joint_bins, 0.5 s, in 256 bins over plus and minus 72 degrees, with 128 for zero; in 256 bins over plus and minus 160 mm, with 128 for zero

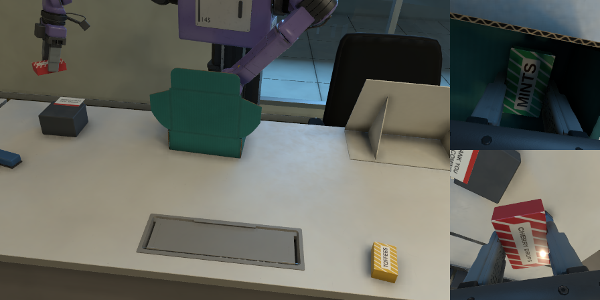R joints 154 56 17 102 -55 -77 86, 523 -424 1006, 20 -16 -97, 62 78 0, 49. L joints 107 18 37 114 -71 -47 100, 361 99 759, -9 -1 -100, -10 99 0, 44. Torso joints 743. Base. Camera 1515 374 1483, -81 -20 -55, -27 96 4

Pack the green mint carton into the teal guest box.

128 128 128 128 128 128 128 127 132 129 129 131 132 126 127 160 128 128 128 128
